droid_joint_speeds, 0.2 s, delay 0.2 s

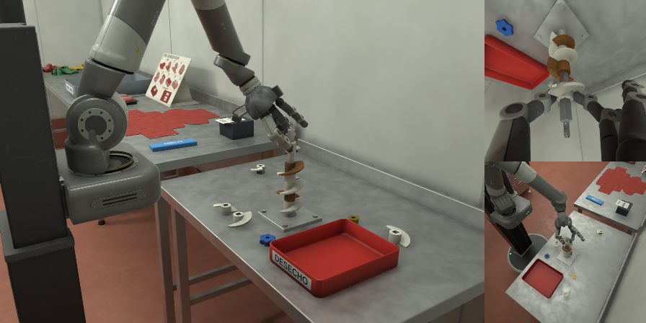R joints 18 21 41 124 -87 54 20, 585 34 242, 44 -38 -81, 73 67 8, 26, tips 0 -26 176, 30 108 170, 0 23 177, -30 108 169. Torso joints 741. Camera -141 -956 610, 47 82 -33, 86 -50 -1

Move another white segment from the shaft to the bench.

[0.16, -0.36, 0.11, -0.17, 0.56, 0.10, -0.67, 0.93, 0.000, 0.000, 0.000, 0.000, -0.005, 0.003, 0.000, 0.000, 0.000, 0.000, -0.016, 0.005, 0.000]
